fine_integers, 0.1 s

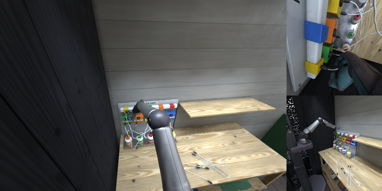R 786 207 406, 47 83 -29, 0 -33 -94, 13, tips 18 27 107, 17 67 108, 6 43 74, -9 40 66, -21 39 60. Base. Camera 35 143 1011, 87 -11 -47, -13 -99 0
78635,20667,40624,-18633,3316,-4667,1304,1750,2708,10653,1726,6723,10765,585,4300,7411,-948,4047,6598,-2143,3920,5968,0,0,0

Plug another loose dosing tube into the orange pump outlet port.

73544,18635,41225,-18652,3305,-4651,1297,1747,2671,10681,1727,6730,10738,579,4314,7437,-948,4048,6606,-2112,3941,5932,15,-12,-3
